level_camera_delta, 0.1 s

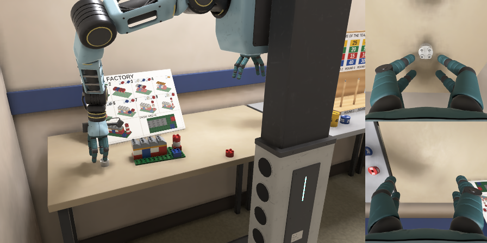R 293 253 1276, 0 100 0, -91 0 -42, 112, tips 19 -66 131, 19 66 131, -19 66 131, -19 -66 131. L -310 463 917, -8 100 -4, 43 0 -90, 42, tips 18 29 130, 19 -29 131, -19 -29 131, -19 28 131. Base. Camera 510, -1 35 94, 100 2 0

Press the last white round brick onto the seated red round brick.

R500500500 L500501501500500500501t500500500i500500500m500500500r500499500 B500500500
